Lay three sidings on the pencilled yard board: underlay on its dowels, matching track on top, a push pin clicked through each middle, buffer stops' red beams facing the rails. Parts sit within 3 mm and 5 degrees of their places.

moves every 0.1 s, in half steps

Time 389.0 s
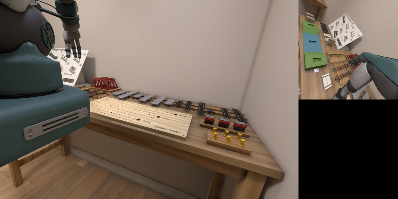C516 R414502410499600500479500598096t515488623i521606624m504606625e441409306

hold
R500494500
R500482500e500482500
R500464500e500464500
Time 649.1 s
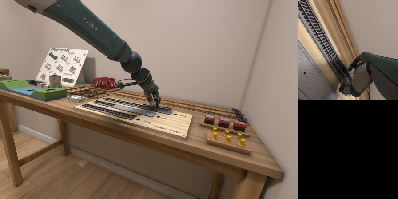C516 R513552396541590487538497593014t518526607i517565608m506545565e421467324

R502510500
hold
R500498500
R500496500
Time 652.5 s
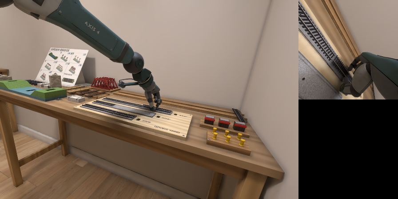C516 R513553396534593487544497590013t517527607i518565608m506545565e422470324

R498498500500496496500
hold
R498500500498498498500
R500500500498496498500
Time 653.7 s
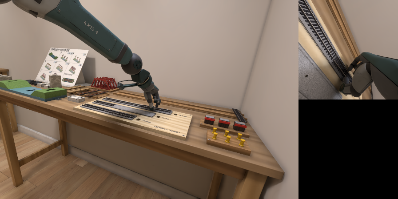C516 R512553396538592487540496591013t517527607i517565608m506545565e422469324

Rt500499500i500501500
Rt500496500i500503500
Rt499494500i499505500
Ri499507500m500499504
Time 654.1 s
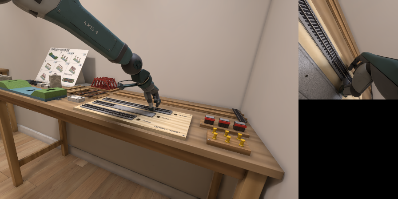C516 R512553396538592487540496591020t517522607i517569608m506545565e422469324

Rm500500506
Rm500500506
Rm500500505
hold
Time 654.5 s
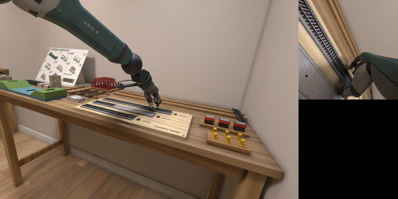C516 R512553396538592487540496591023t516521607i516573608m506544573e422469324

hold
R508496496498498500500m500500501
R516494493496498498500
R518498493496498498500
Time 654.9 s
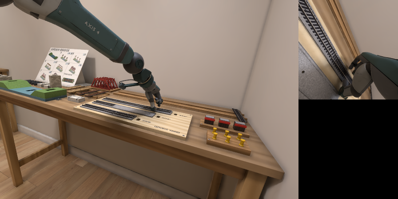C516 R514552395538591486539498592023t516521607i516573608m506544574e422470324

R514502495
R506508498498500500500
R502506500
R500504500
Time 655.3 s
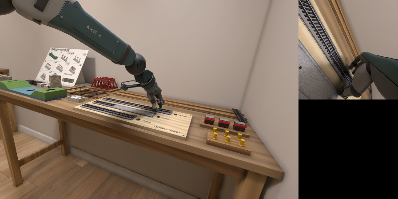C516 R516553395538591485539499592023t516520607i516573608m506544574e423474323

hold
Rt501506500i501494500
hold
hold
Rt500499499i500499499
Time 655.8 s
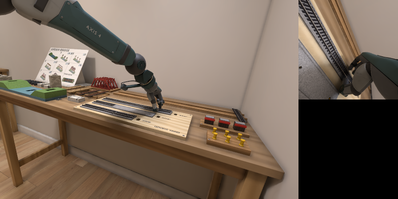C516 R516553395539591485539499592016t517525607i517569608m506544574e423474323

Rt500500499i501497498m500500498
Rm500500497
Ri500496499m500500497
Rt500502500i500497500m500500497
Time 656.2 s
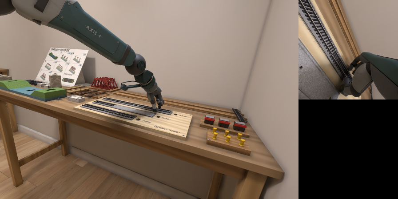C516 R516554395538591485539499592015t517525606i518566607m506544571e423474323

Rt500502500m500500497
Ri500498500m500500497
Ri500499500
Rt500500499m500500501
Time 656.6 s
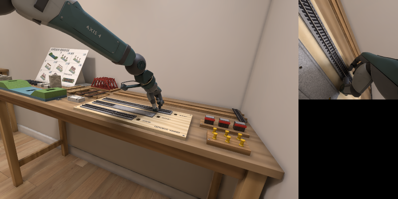C516 R516553395538591485539499592013t517526607i517566607m506544568e423474323

R500498498t500498500i500501500m500500502
Rt500496501i500503500
R500498500t499494500i499506499
Rt499496500i499506500m500500502
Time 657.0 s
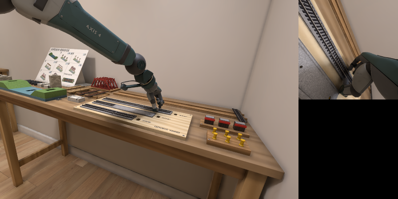C516 R516553395538591485539499592018t517523607i517568607m506544570e423473323

Rm500500503
R498498500m500500503
R488494505500500502500m500500503
R477490511t501500500
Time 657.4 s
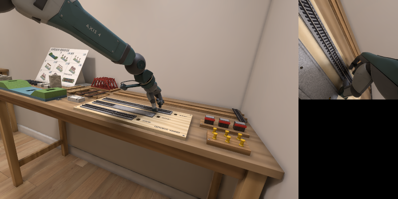C516 R515553395538591485539499592022t516521606i517572607m506544573e422472323

R457492520502500506500
R441496525502500508500
R445498523502500506500
R461498516502500504500
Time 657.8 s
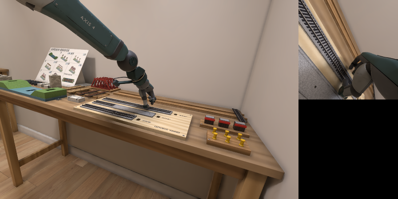C516 R505552400534593487539499592022t517521606i517572607m506544574e419464326

R476502509
R484506507500500502500
R490508505
R496506502
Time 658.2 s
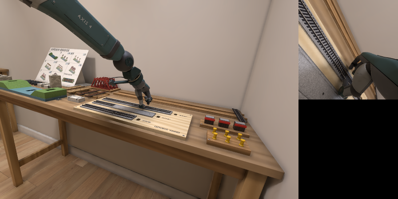C516 R501553401533594487539499592022t517521606i517572607m506544574e418462327

hold
hold
Rt500505500i500495500
hold
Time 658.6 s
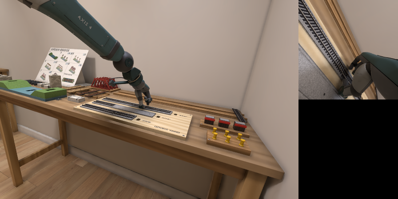C516 R501553401533594487539499592019t517523606i517570608m506544574e418462327

hold
Rt500503500i500495500
hold
Rt500502500i500497500
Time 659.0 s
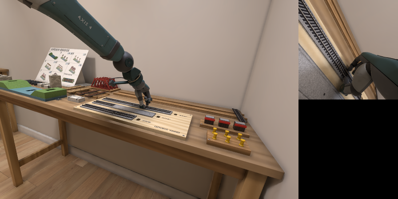C516 R501553401533594487539499592012t517527606i518565608m506544574e418462327

Rt500502500
Rt501503500
Rt500500499i500498499m500500499
Rt500501500i500499500m500499500
Rt500499500
Rt500498500i500502500m500500501
R500498500t500495500i499506500
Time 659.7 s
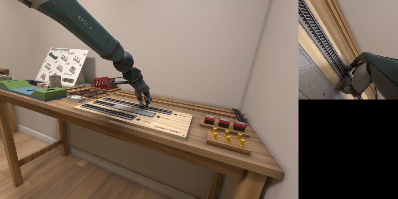C516 R501553401533594487539499592010t517528606i518564608m506543574e418462327

Rt499493501i499508500
Rt499494500i499507500
hold
hold
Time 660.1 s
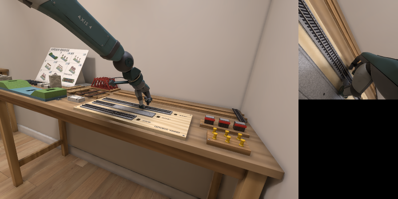C516 R501553401533594487539499592021t516521606i517572608m506544575e418462327

R500498498t501505500i501495500
R500498496t501505500
R500500496
R500504498i500495500
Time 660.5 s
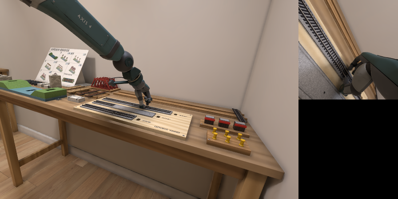C516 R501553400533594487539499592015t517526606i518567608m506544575e418462327

R500506500t500501500
Rt500502500
Rt500499500i500499500
Rt500501499i500498499m500500498
Rt500501499m500500497
Rt500503499i500497499m500500497
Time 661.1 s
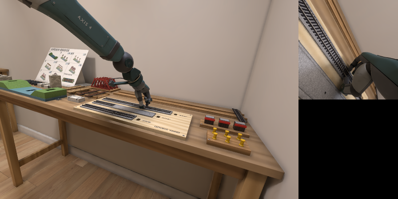C516 R501554401533594487539499592011t517527606i518563607m506544573e418462327

Rt500502500m500500497
Ri500498500m500500497
Rm500500497
hold
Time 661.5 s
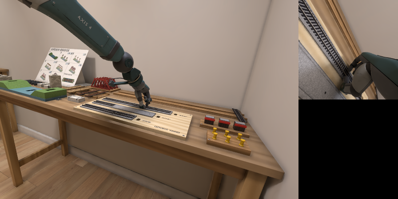C516 R501554401533594487539499592010t517528606i518563607m507544569e418462327

hold
R504500498
hold
R504500498
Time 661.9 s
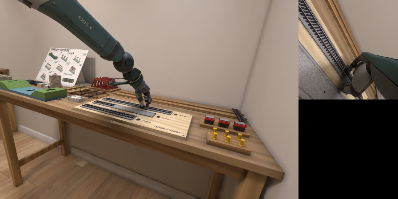C516 R502554400533594487539499592010t517528606i518563607m507544568e418462327

hold
R502500502
hold
R500500502
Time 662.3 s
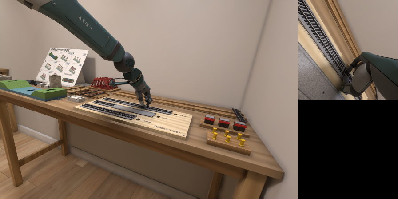C516 R502554401533594487539499592010t517528606i518563607m507544568e418463327

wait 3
Ri500499500
Rt500499500i500501500
R500496500t500496500i500503500
R500494500t499494500i499506500
R500494500t499494500i499509500m500500503
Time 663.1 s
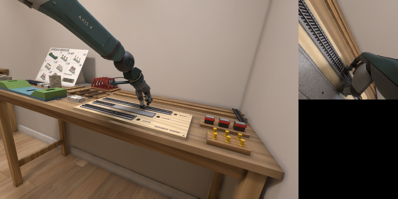C516 R502553401533594487539499592016t517524606i517567608m507544568e418463327

Rm500500504
Rm500500505
hold
hold
R500486500
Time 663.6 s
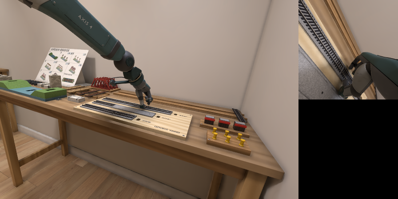C516 R502553401533594487539499592022t516521606i517572607m506543574e418462327

R500470500
R500448500
R500440500
R500456500
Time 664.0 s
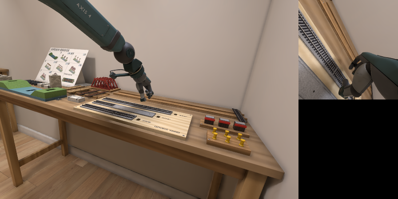C516 R502544401533593487539499592022t516521606i517572607m506544574e417456326

hold
hold
hold
Ri500501500
Rt513507503i499509504m499500506
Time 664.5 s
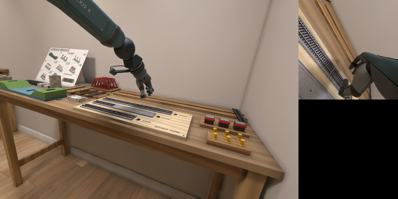C516 R502542401533594487539499592022t516521606i517573607m506544574e417455325

Rt537525501i500529509m498510532
Rt549545490i505553501m497553551
Rt539559475i508555490m498597530
Rt510561466i508541481m500599497
